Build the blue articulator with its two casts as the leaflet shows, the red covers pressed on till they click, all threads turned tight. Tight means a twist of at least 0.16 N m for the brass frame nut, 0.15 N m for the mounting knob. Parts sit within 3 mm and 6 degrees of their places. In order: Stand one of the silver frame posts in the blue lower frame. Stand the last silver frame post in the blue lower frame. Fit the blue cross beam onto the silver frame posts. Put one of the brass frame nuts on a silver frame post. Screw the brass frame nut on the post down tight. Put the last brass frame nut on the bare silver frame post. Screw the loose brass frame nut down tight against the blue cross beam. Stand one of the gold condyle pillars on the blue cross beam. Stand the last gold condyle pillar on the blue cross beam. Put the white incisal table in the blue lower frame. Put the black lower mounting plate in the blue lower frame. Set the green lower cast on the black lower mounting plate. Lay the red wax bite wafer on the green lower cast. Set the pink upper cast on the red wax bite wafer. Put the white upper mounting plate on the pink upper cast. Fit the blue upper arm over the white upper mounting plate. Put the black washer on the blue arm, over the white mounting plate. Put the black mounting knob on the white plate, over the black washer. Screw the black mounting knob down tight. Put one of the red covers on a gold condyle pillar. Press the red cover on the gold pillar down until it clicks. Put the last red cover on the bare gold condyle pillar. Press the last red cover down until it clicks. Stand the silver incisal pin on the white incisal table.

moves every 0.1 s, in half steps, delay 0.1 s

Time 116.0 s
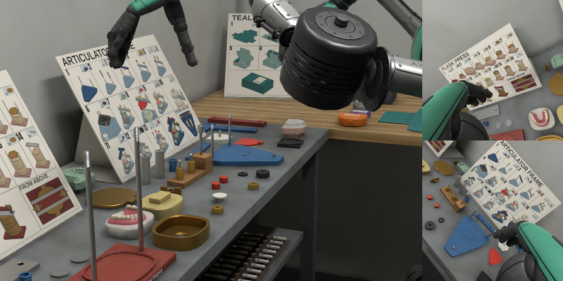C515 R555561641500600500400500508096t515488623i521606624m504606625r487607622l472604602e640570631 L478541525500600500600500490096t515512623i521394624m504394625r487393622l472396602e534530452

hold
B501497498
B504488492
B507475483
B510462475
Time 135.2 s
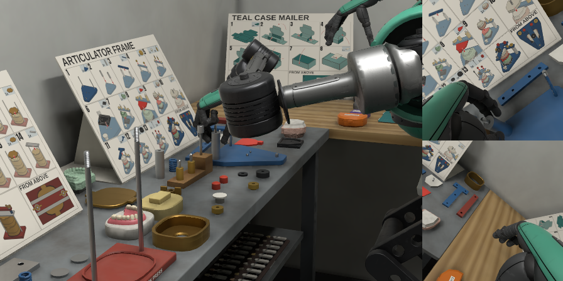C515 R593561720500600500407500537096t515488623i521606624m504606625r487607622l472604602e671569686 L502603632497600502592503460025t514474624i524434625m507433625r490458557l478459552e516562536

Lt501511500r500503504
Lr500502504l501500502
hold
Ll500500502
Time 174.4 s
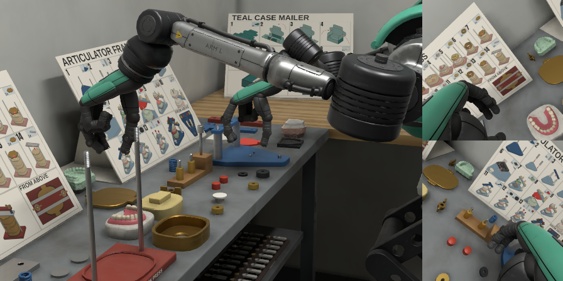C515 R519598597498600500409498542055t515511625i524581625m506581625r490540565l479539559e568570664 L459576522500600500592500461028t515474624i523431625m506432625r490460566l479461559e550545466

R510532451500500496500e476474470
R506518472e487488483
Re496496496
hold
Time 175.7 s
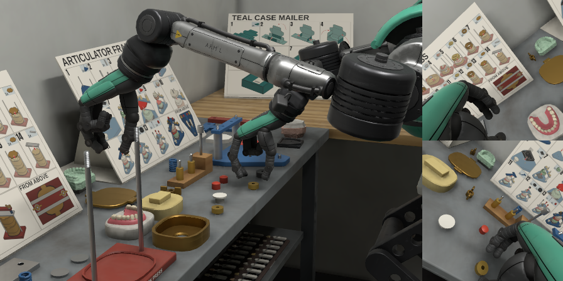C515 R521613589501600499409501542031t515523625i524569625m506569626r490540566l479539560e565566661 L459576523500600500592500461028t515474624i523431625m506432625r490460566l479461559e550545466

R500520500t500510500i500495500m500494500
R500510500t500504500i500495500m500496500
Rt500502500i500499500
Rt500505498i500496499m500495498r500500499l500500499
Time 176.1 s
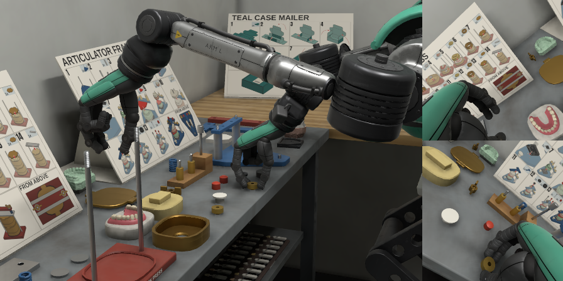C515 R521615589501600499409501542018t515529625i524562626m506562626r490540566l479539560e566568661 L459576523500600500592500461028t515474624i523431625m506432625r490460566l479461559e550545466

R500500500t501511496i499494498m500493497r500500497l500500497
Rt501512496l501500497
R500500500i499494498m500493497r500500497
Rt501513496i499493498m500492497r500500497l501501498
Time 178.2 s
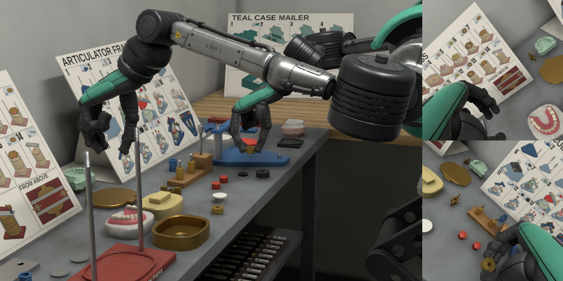C515 R519597603501600500404501529016t516530624i524561625m506561625r490543556l478542551e572559676 L459576522500600500592500461028t515474624i523431625m506432625r490460566l479461559e550545466

R493480610500472500500t501506498l501499502e587486590
R491478608500472500500t501510497i499496498m500495498r500500501l500499501e590484578
R491478608500472500500t501512497i499495499m500494498r500500499e593484566
R493480608500472500500t500512497i499494498m500493497l500501499e590484554
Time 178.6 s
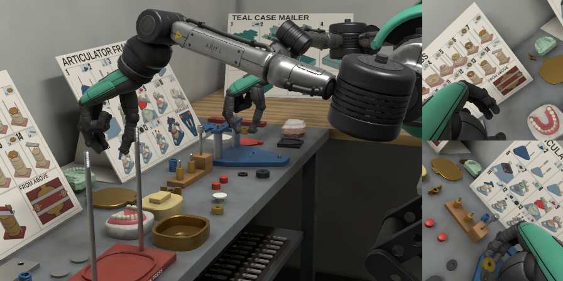C515 R517593626501600500400501509015t516531624i523561625m506561625r490542557l478541552e591556693 L459576523500600500592500461028t515474624i523431625m506432625r490460566l479461559e550545466

R493480608500474500500t500514496i499493498m500492497r500501499
R491482608500474500500t500513496l500501499
R491484604500474500500t501512497i499494498m499493497
R493490588500476500500t501511497i499495498r499500499
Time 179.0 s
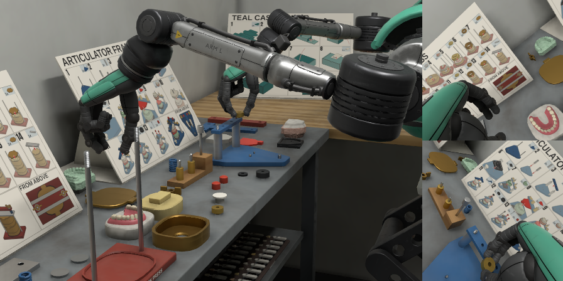C515 R515590648500600500400500490015t515531624i524560625m506561625r490543556l478542551e607553701 L459576523500600500592500461028t515474624i523431625m506432625r490460566l479461559e550545466

R496494568500482500500m499494497
R497498538t501510497i499496499
hold
Rt501511497i499495499
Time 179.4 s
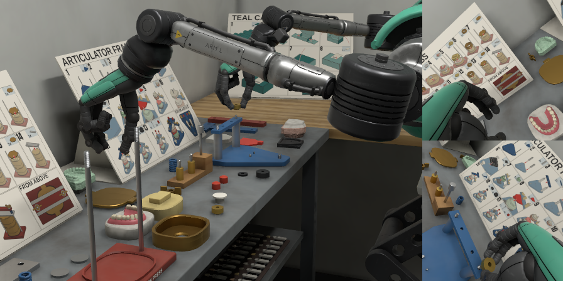C515 R514589657500600499402500482015t516531624i523561625m506560625r489543556l478542551e611553702 L459576523500600500592500461028t515474624i523431625m506432625r490460566l479461559e550545466

hold
hold
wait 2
R502500500
R502504500498500502500t500510497m500495498
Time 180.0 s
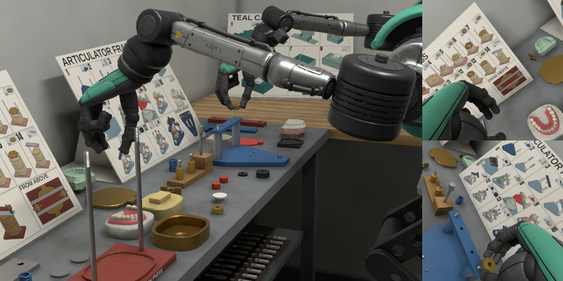C515 R514589657500600500402500482015t516531624i523561625m506560625r489543556l478542551e611553702 L459576523500600500592500461028t515474624i523431625m506432625r490460566l479461559e550545466

R500506500
R500508500496500502500
R500508498
R502510500
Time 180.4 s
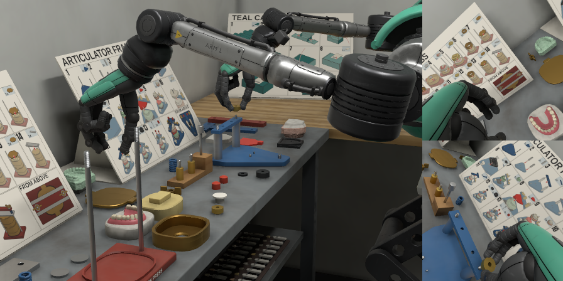C515 R514590657499600497402499482015t515531624i523561625m506560625r489543556l478542551e612554702 L459576523500600500592500461028t515474624i523431625m506432625r490460566l479461559e550545466

R500510500
R500508500
R500506500
R502506500
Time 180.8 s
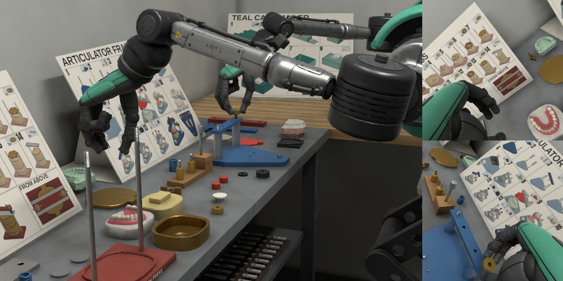C515 R514592657499600497402499482015t515531624i523560625m506560625r489543556l478542551e613554702 L459576523500600500592500461028t515474624i523431625m506432625r490460566l479461559e550545466

R502506500
R500506500
R500506500
hold
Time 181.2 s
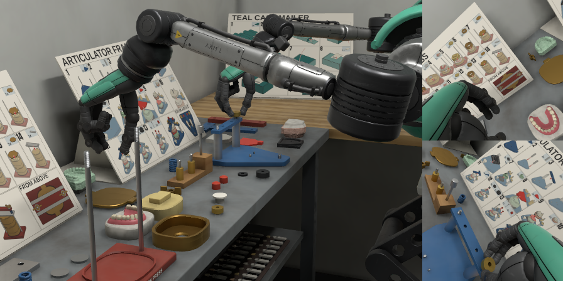C515 R514594657499600497402499482015t515531624i523561625m506561625r489543556l478542551e613555702 L459576522500600500592500461028t515474624i523431625m506432625r490460566l479461559e550545466

hold
R500502502
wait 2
R500502500502506500500
R500502500504512498500
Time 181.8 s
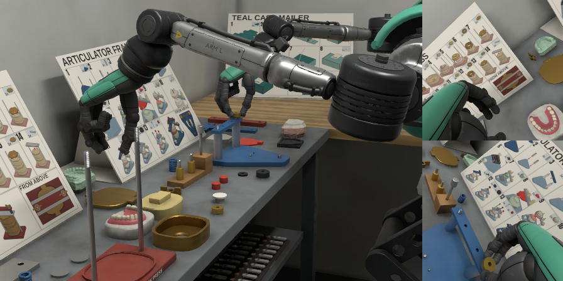C515 R514594657499600498401499484015t515531624i523561625m506560625r489543556l478542551e613555702 L459576522500600500592500461028t515474624i523431625m506432625r490460566l479461559e550545466

R500502500504520498500
R500502500502526498500e486494497
R500500500502530500500
R500500500500538500500
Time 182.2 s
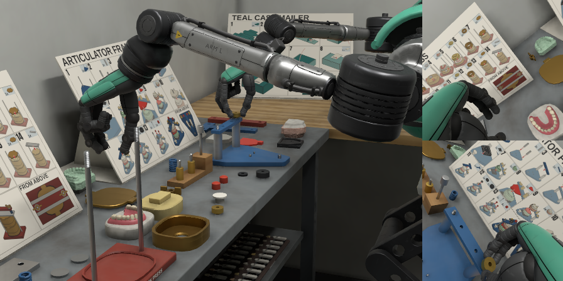C515 R514594657500600500400500501014t515531624i524560625m506560625r489543556l478542551e611554702 L459576522500600500592500461028t515474624i523431625m506432625r490460566l479461559e550545466

R500502500500564500500
R500502502500592500500
R500502502500606500500e420504469
R498502502500610500500
